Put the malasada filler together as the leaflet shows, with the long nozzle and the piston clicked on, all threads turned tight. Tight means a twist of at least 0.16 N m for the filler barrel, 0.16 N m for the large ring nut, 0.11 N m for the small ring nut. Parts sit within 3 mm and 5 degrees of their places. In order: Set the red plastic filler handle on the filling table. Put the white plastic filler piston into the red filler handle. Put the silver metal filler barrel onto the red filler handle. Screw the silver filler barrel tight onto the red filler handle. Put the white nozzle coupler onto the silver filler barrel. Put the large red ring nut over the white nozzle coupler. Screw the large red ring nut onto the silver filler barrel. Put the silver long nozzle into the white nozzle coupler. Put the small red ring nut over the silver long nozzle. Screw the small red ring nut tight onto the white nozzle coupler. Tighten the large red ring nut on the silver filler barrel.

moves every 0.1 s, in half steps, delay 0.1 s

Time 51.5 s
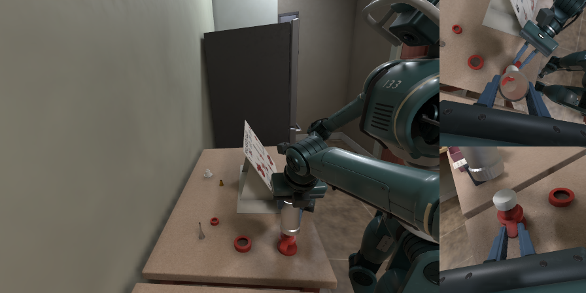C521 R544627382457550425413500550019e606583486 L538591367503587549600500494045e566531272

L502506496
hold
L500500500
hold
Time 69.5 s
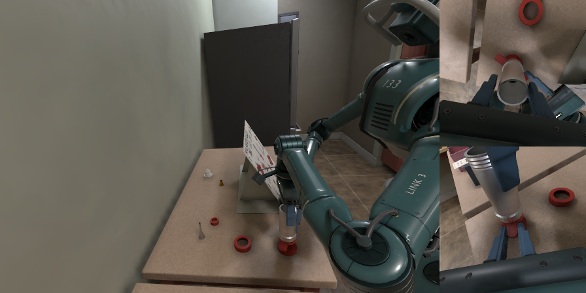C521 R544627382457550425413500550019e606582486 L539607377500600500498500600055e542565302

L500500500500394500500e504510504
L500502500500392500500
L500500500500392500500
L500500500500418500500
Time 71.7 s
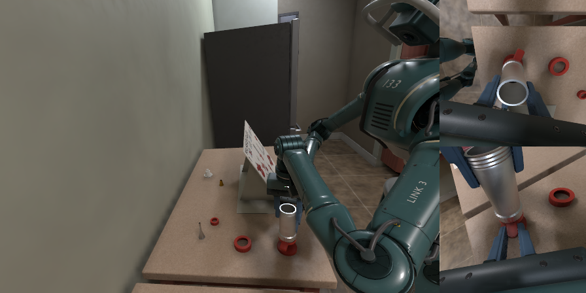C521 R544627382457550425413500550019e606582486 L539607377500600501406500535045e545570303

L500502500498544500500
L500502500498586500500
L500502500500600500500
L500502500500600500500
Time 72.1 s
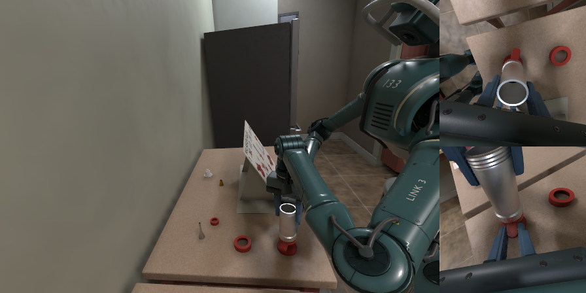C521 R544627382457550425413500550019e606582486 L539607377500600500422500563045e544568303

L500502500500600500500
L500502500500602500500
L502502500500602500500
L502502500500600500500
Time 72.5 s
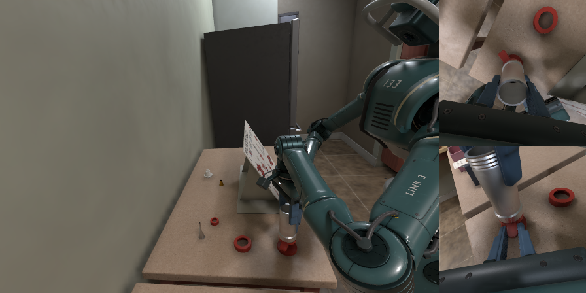C521 R544627382457550425413500550019e606582486 L539607377500600500489500599045e542565302

L500502500500600500500
L500502500500602500500
L500502500500602500500
L500502500500602500500
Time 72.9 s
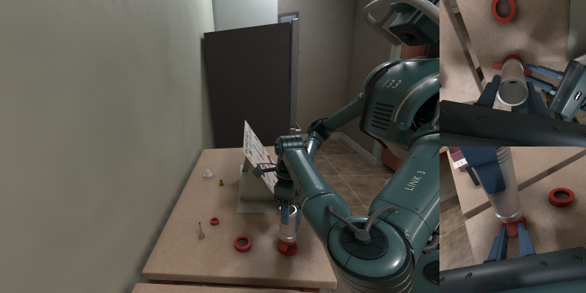C521 R544627382457550425413500550019e606582486 L539608377500600500561500579045e541562302

L500502500500600498500
L500502500500600498500
L502502500500602500500
L502502500500602500500
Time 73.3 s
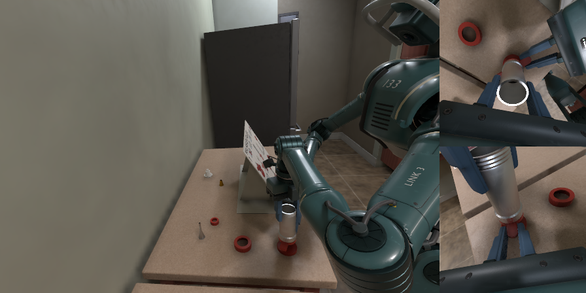C521 R544627382457550425413500550019e606582486 L539608377500600500599500513045e540559302

R500500500500500500500 L500502500500600498500
L500502500500600498500
L502502500500602498500e494482499
L502502500500602500500
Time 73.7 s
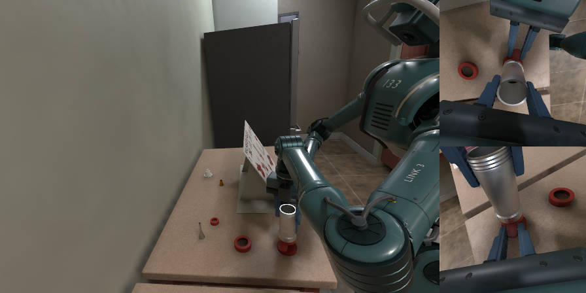C521 R544627382457550425413500550019e606582486 L539608377500600500580500440045e540557301

L500502500500602500500
L500502500500600498500
L500502500500600498500
L500502500500602500500
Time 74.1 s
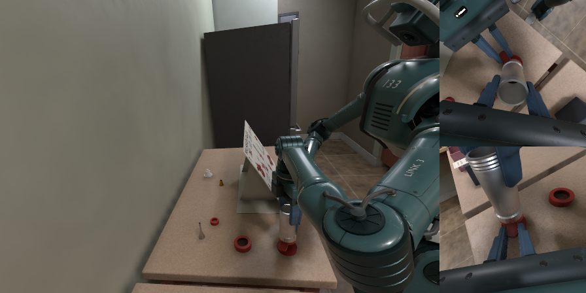C521 R544627382457550425413500550019e606582486 L539608377500600500515500401045e539554301

L500502500500602500500
L500502500500600500500
L500502500500602500500
L500502500500596500500
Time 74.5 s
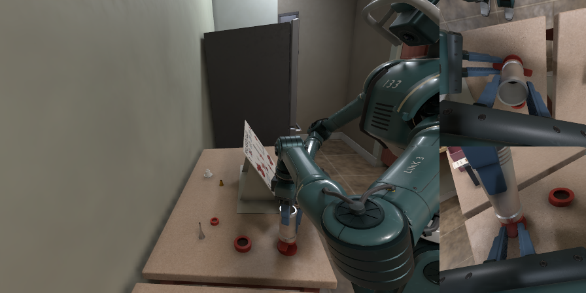C521 R544627382457550425413500550019e606583485 L539608377500600500442500419045e538552301

L502502500498560500500
L500502502500522500500
hold
hold
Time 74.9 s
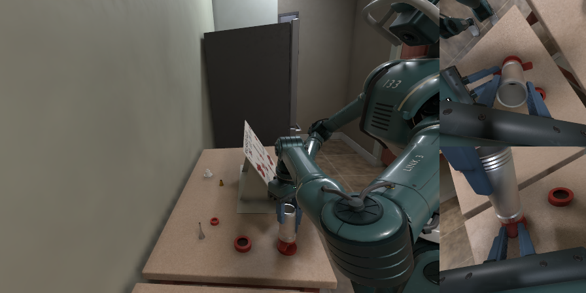C521 R544627382456550425414500551019e607583485 L539608376500600500412500452045e538551301

R500500498500496500525 L500500502500502500521
hold
hold
hold
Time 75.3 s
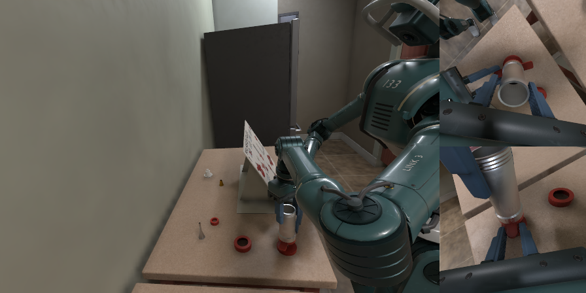C521 R544627382457550425413500550029e606582486 L539608377500600500412500453058e538551301

hold
hold
R500498502 L500498500
R507488513 L500480500
R514476525 L498456498500494500500
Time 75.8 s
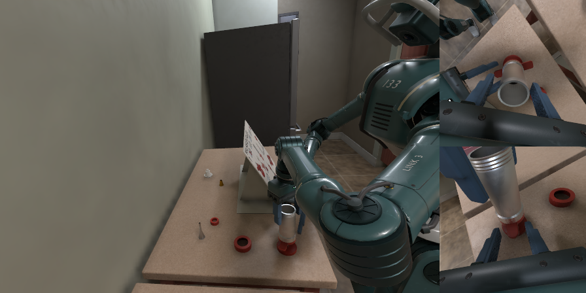C521 R544627382458550425413500549044e605582486 L539608377500600500412500453066e538551301

R521466536 L488438495502472502500
R524460542 L475430490504444504503
R516462543502504498500 L463438485508420503500
R504468544504508496500e513472533 L454454480510406503500e514474473
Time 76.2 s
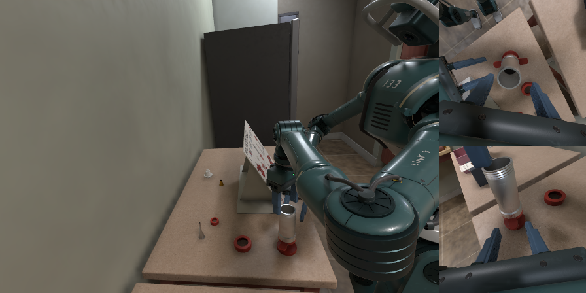C521 R548619390457550425413500549044e610578494 L536595375498600501424500435069e538547299

R499462554505510492500e511462537 L446470477512400503500e517478470
R498452566507512489500e518456543 L442480477514398503500
R501446576509514489500e524450546 L438490475516398501500
R501444582509516489500e526446546 L435498474518398500500
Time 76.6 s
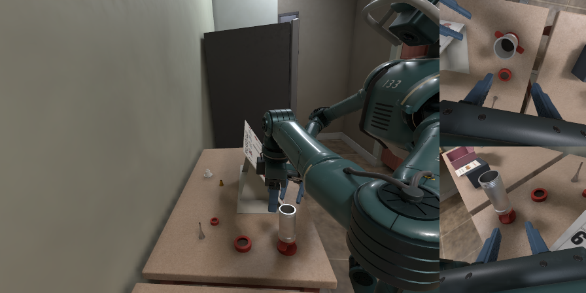C521 R548611402455556430417503556044e614571503 L524588371493599507490507401069e541542293

R499442582509518489500e528442544 L433500472520398500500
R499440582507518489500 L435500472522400498500
R499440582507516491500 L435498472526402496500
R499442582509516491500 L433498472528402496500
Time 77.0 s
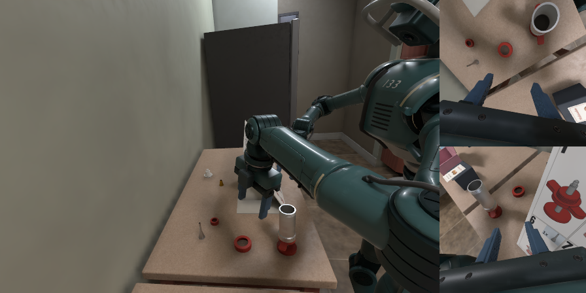C521 R548598420451564441426505567044e621558512 L510587365485598514562520424069e546541287

R499440582509518489500 L433500472528402494500
R499440584507518489500 L435500474529402491500
R499440584507518491500 L435498474533402489500
R501440582507518491500e538452517 L435498472535404489500
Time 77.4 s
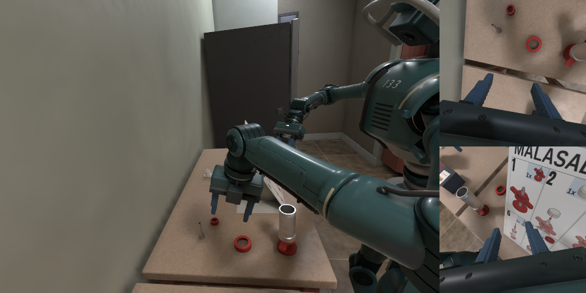C521 R548585439449571452436506577044e629547518 L495587359478595521597524493069e549541284

R501442582507518493500 L439498473533412487500
R499442582507518493500 L446498477531424487500
R499440584507518491500 L458500484525442490500
R499440582509518493500 L471500489517458492500
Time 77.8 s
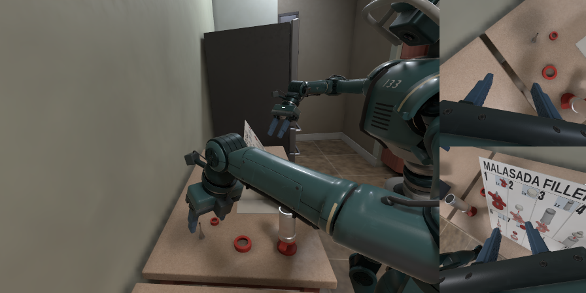C521 R547572458447577464448504585044e637538521 L481587353471592527580508560069e550542284

R501446576508518495500 L486498495508478497500
R502452568506516495500 L496500498502494500500
R501464552506512495500
R499474534504508498500 L500500500
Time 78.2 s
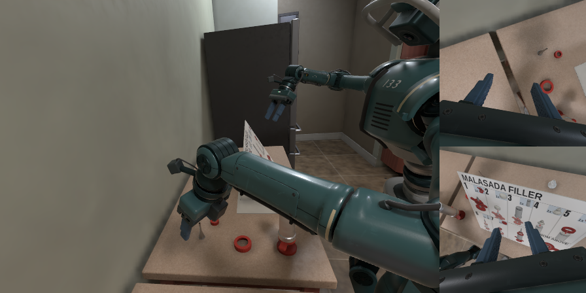C521 R547560475447581475460501592044e642532522 L478587351469591529566499575069e550542284

R500488518502504498500
hold
hold
hold
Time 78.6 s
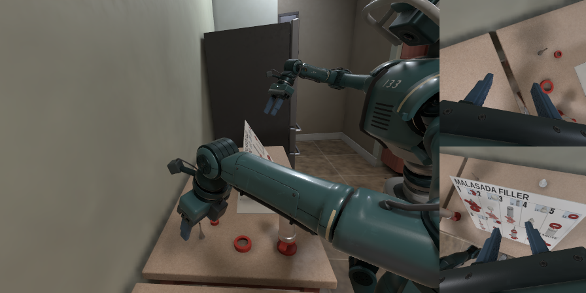C521 R547556480447582479463500593044e642531522 L478587351469591528567500575069e550542284

B500499501
B501497502
R500500500 B502494504
B502491506
B503487509
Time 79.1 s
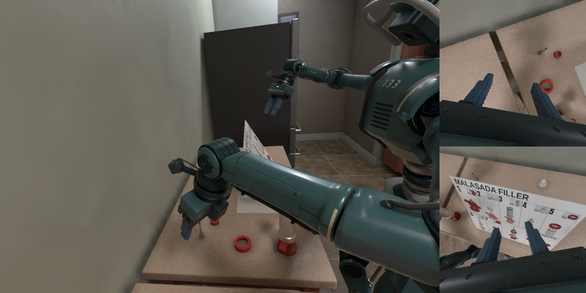C521 R547556481447582479463500593044e641531524 L478587352468591528566500575069e551542285

B504484511
B504481513
B505479515
B506476517
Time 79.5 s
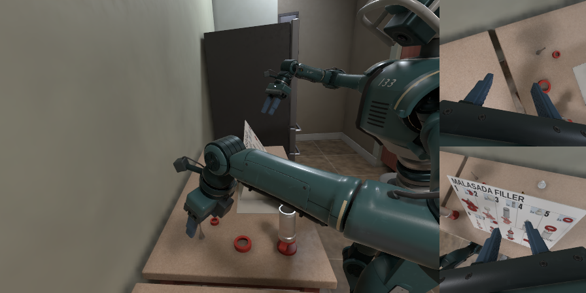C521 R545556485448582477460500591044e638531530 L481587353467591527564500577069e555542289

B507474519
B507472520
B508470522
B508468523
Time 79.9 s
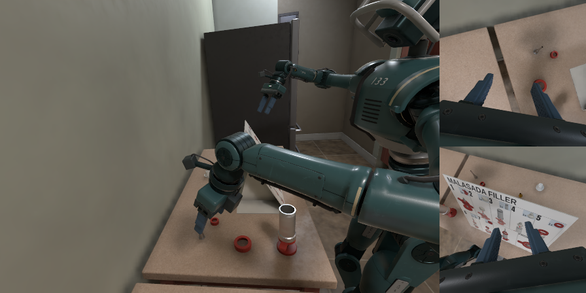C521 R542556491449582474454500589044e632531542 L485587356466591525559500581069e563542296

B509466524
B509464525
B509463526
B509463526
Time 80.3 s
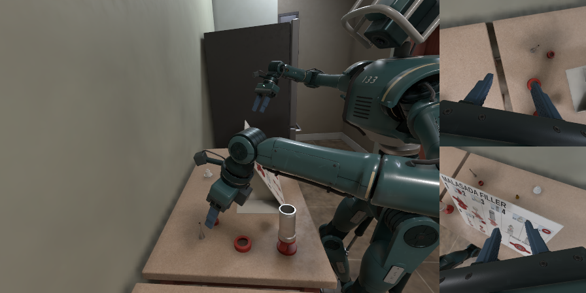C521 R537556499452582470448500585044e623531557 L490587360464591523553500585069e573542306

B510463527
B510462527
B510462527
B510462527
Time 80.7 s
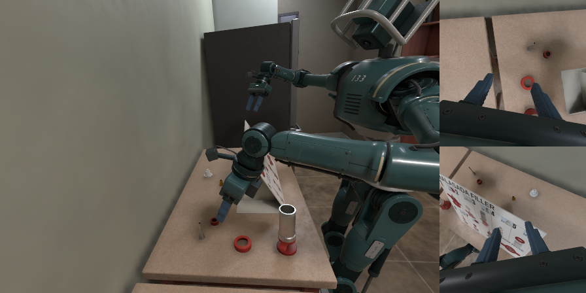C521 R530556507454582466441500581044e612531572 L496587365462591520546500589069e582542318

B510463527
B509464526
B509465525
B509465524
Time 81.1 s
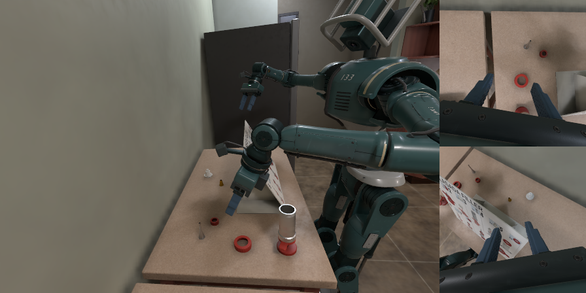C521 R524556515457582463434500576044e599531586 L501587370461591516538500592069e591542331

B508467523
B508469522
B507471521
B507473519
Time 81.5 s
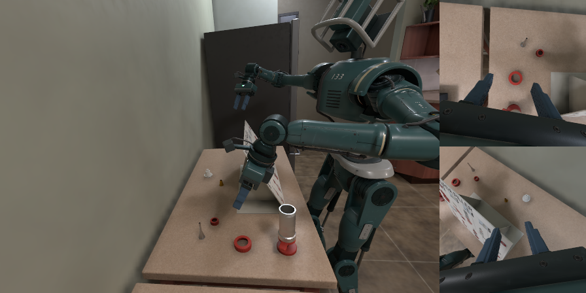C521 R517556522460582460429500571044e587531598 L505587376460591514531500595069e598542343

B506476517
B505479515
B505481514
B504484512
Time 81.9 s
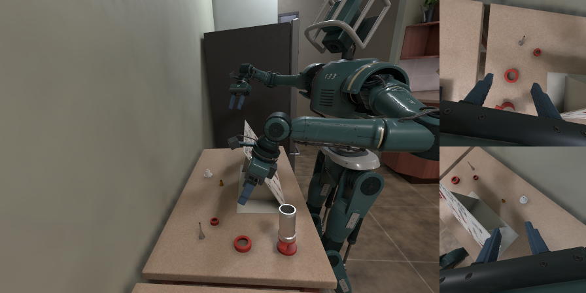C521 R512556526462582457425500567044e578531606 L507587380459591511526500597069e602542352

B503487509
B502490507
B502493505
B501496503
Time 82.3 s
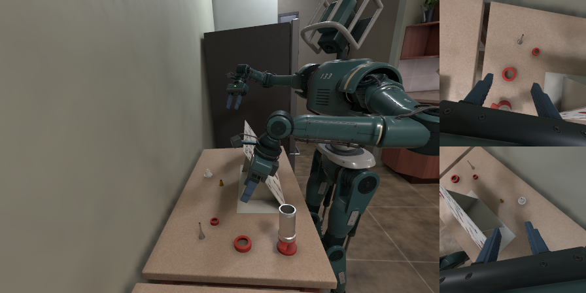C521 R509556528464582456423500564044e572531610 L509587382459591510523500597069e604542357

hold
hold
R492516492500502500500
R480534487501504498500
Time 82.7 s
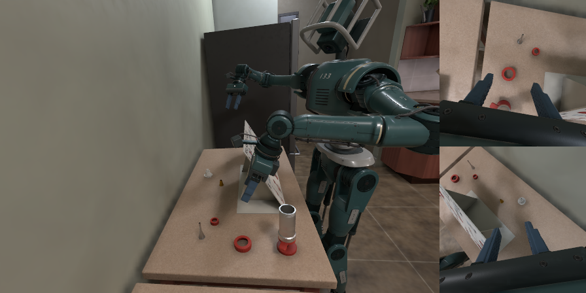C521 R508556529464582456423500564044e571531611 L509587382459591510523500597069e605542358

R468552479503504499500
R460564472503506499500
R457572468502508496500
R455576469502508496500
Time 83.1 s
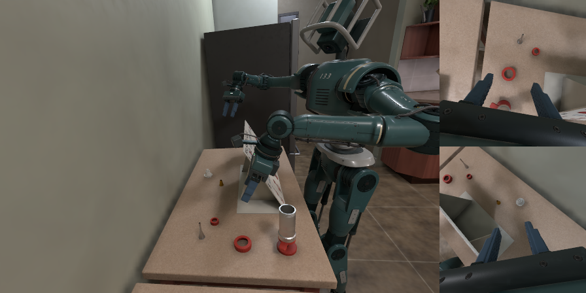C521 R502567524463583458425500566044e566535607 L509587382459591510523500597069e605542358

R453580468503508499500
R454580467503510499500
R454578467503508499500
R454578467503508499500
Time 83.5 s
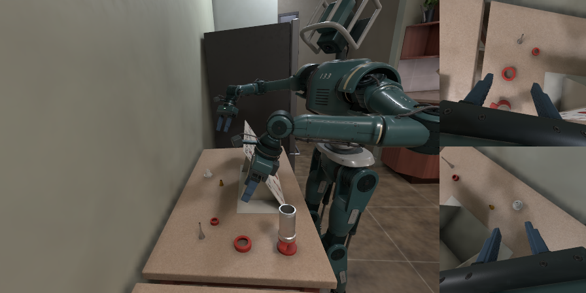C521 R492585517463585462430501571044e557541598 L509587382459591510523500597069e605542358

R454578467503508499500e468528449
R454578467503508497500e469524445
R453576468503510499500
R455576469503510499503
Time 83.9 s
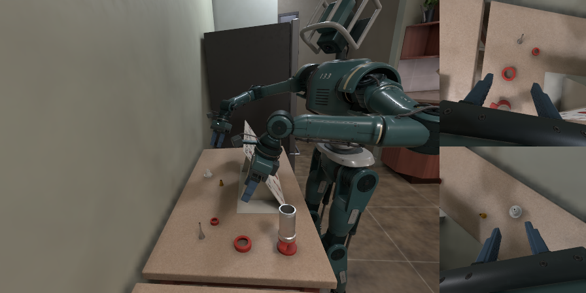C521 R482602509463586466433501575044e550548586 L509587382459591510523500597069e605542358

R458572471503508499500
R465564476501506498500
R477548483500504500500
R488534493
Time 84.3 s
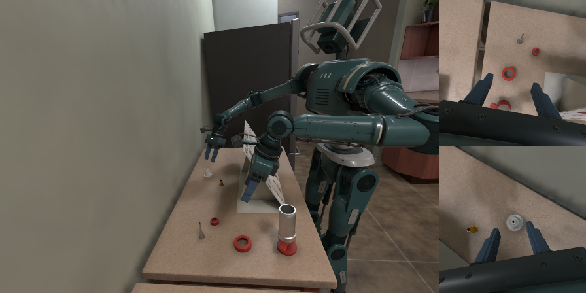C521 R473618503463588470438500578047e545555572 L509587382459591510523500597069e605542358

R496518500
hold
R500500500
hold
R498504499500500500497
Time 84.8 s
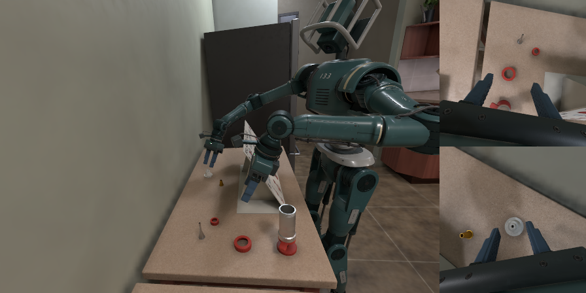C521 R472623502462587470438500579047e545557569 L509587382459591510523500597069e605542358

R493518495
R491536490500502500496
R494540493
R499532497500500500500
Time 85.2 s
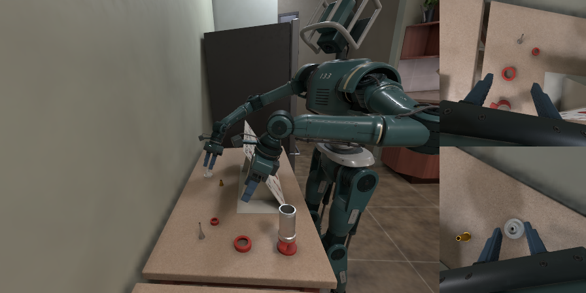C521 R471627500462587470439500579040e545559566 L509587382459591510523500597069e605542358

R500516500
hold
hold
R500500500500500500460
hold
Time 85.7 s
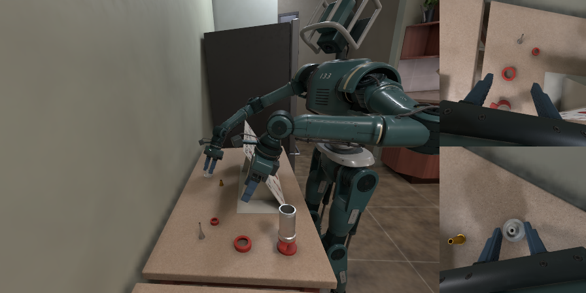C521 R470632500462587470439500579040e545561564 L509587382459591510523500597069e605542358

hold
R500500500
hold
hold
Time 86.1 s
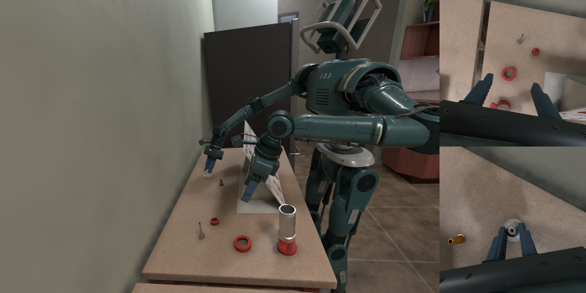C521 R470632500462587470439500579022e545561564 L509587382459591510523500597069e605542358

R500496500
R501480503
R503460508
R515444526500502500500
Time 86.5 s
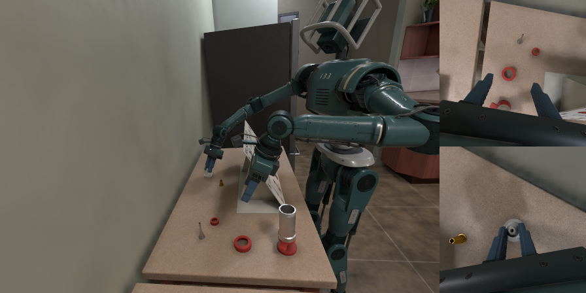C521 R471630500462587470439500579021e545561565 L509587382459591510523500597069e605542358

R527438547500504500500
R536436562500504500500
R540436568501504498500
R539436570501504498500
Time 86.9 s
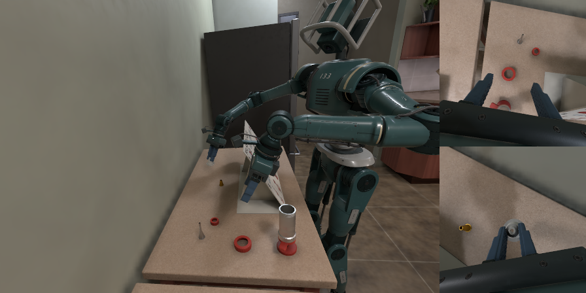C521 R476617510460587471441500581021e548554579 L509587382459591510523500597069e605542358

R540436568500506500500
R543436567
R545434566501504498500
R553434558499506497500e547460558
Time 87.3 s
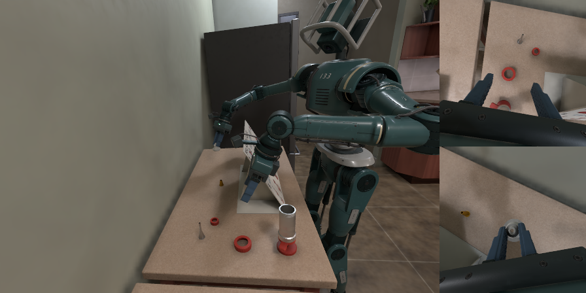C521 R485602525459587473444499583021e557547596 L509587382459591510523500597069e605542358

R556432551500506500500
R564434543500504500500
R570434535501504498500
R573434528501506498500
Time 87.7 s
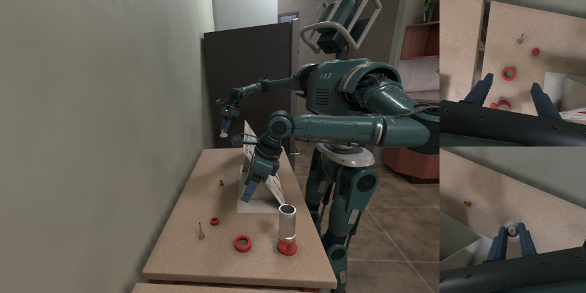C521 R497587536458587474447500585021e568539608 L509587382459591510523500597069e605542358

R575434524
R577436523498504499500
R577438523498506499500
R572442521
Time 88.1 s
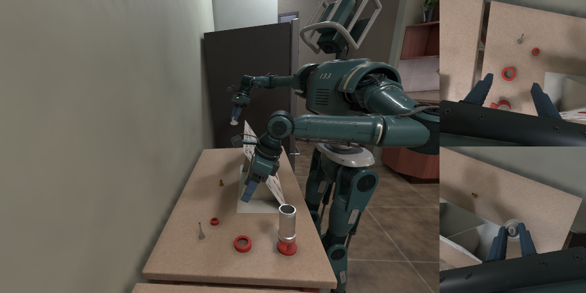C521 R514573542457587476451500587021e580534616 L509587382459591510523500597069e605542358

R563448517501504498500
R547458512
R533472510
R517486505
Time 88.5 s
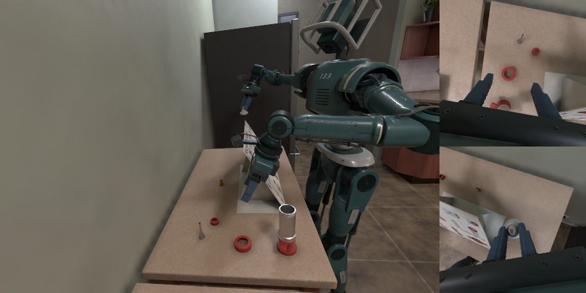C521 R527561546457587478454500589021e590531620 L509587382459591510523500597069e605542358

hold
hold
hold
hold
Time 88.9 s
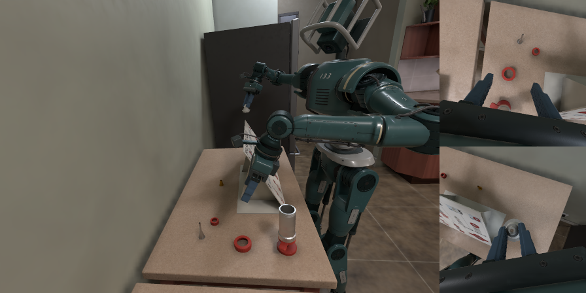C521 R529559547457587477454500589021e592531621 L509587382459591510523500597069e605542358

B500501499
B499504497
B498508495
B498511493
B497513491
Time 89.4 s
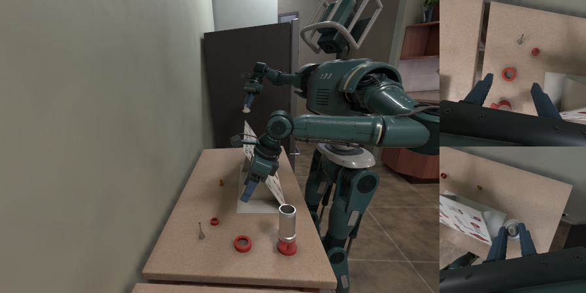C521 R530560546457587478454500589021e593531619 L509587382459591510523500597069e604542356

B496516489
B496519487
B496522485
B495524484
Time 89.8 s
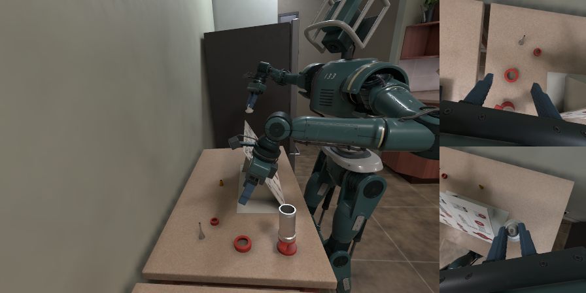C521 R534560543456587479457500590021e600531614 L507587379459591511527500596069e602542350

B494527482
B494529481
B494531480
B494532478
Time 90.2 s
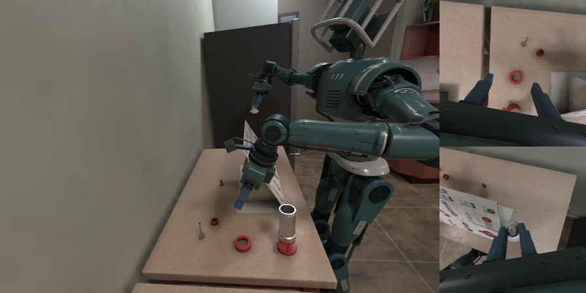C521 R540560536455587482462500593021e610531604 L505587374460591514532500595069e597542341

B493534477
B493535476
B493536475
B493537475
